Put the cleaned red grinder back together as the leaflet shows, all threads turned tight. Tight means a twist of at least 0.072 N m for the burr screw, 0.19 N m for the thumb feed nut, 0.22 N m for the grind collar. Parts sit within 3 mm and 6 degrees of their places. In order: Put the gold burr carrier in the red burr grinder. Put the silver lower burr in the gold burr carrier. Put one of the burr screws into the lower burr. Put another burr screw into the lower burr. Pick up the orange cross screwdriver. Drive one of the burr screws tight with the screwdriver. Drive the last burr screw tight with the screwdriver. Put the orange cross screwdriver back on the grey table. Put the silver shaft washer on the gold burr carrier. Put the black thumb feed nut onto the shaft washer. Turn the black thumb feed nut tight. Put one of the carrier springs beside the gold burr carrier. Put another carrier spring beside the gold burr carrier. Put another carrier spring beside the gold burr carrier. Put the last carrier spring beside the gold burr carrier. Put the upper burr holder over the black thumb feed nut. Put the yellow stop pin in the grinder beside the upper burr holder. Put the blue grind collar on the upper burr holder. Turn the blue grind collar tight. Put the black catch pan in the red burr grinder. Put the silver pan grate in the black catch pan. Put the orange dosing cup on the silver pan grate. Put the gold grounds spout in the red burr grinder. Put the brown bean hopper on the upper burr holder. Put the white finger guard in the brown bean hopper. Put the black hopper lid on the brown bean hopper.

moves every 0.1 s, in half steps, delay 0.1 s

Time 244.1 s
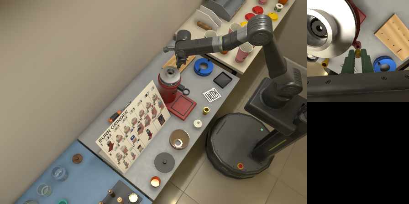C562 R546797469500600501486499599013e620691440

hold
hold
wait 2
R504498503
hold
hold
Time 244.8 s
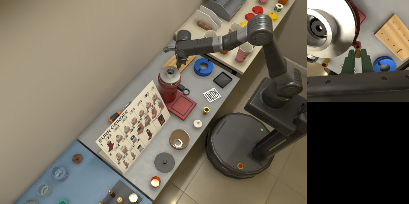C562 R546797469500600501486499599013e620691440

hold
R503500501
R503504501
R503508501
R502508499
R502508499
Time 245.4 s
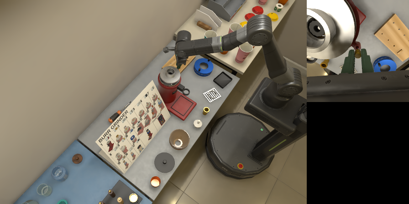C562 R546799469500600501486499599013e619691440

R503508501
R503510501
R503508501
R503510501
R504508500
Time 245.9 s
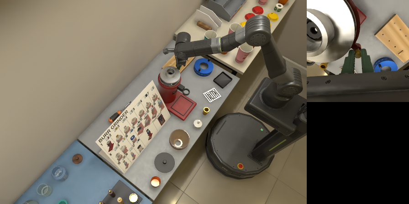C562 R546802469500600501486499599013e618692440

R504508500
R503506501
R503506501
R503504501
R503502501
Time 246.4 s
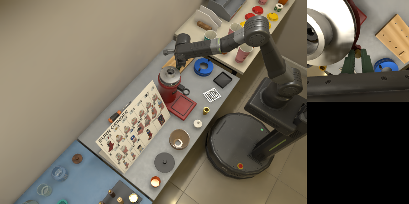C562 R546804469500600501486499599013e617693440

hold
hold
R503500501500500500510
hold
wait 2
R502488499
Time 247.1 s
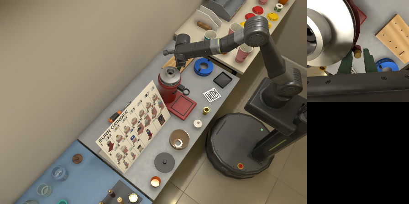C562 R546804469500600501486499599023e617693440

R502470499
R513458507500504500507
R531458520500514500500
R554484539498524501500
R575526553498532501500
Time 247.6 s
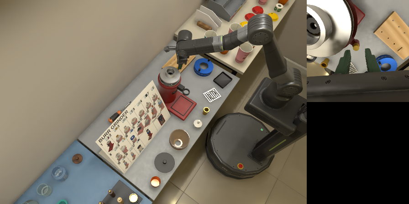C562 R552797473500600500496500600030e623688442

R586560561500538500500
R586578561500542500500
R583586558500542500500
R580590557500542500500
R579590556500542500500
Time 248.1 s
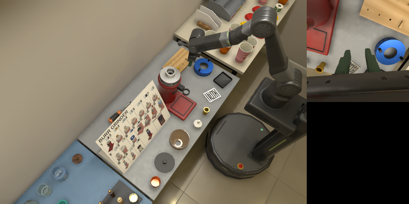C562 R571815488500600500529500596030e624690453

R578592554500542500500
R572588550502538499500
R564582545503534501500
R550570535501526502500
R528554519500516500500
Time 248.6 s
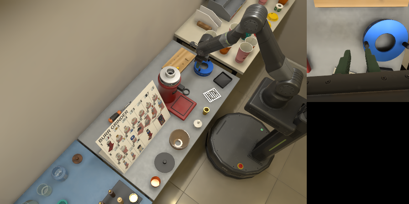C562 R590839501500600500560500580030e620700468

R513534507
R504514500502502499500
hold
hold
hold
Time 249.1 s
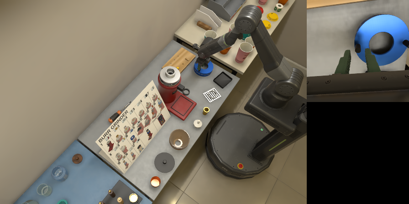C562 R592845503500600500564500577030e618704470

hold
hold
R499498498
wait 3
R503518501
R504538500
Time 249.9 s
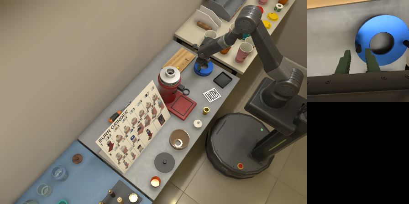C562 R592846503500600500564500577030e617705470

R504542500
R502532499
R502518499
hold
hold
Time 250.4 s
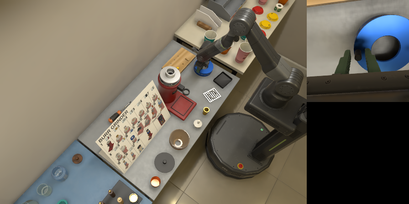C562 R592854503500600500564500577030e614710472

R502498499498500501470
hold
hold
hold
hold
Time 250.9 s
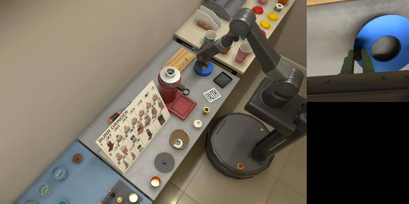C562 R592854503500600499564500577014e614710472

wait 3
R500476500
R499452498
R493420490
R480398479502498499500
R464386467
